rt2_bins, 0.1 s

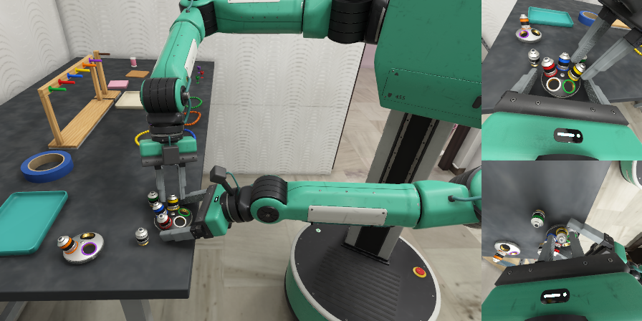R 565 -444 47, 26 22 -94, -75 65 -6, 30. L 589 -415 17, 32 -86 -40, -94 -35 1, 97. Camera 924 -87 471, -73 -39 -56, -50 87 4

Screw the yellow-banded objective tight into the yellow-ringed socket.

0 128 128 128 128 128 128 172 128 128 128 128 128 128 27
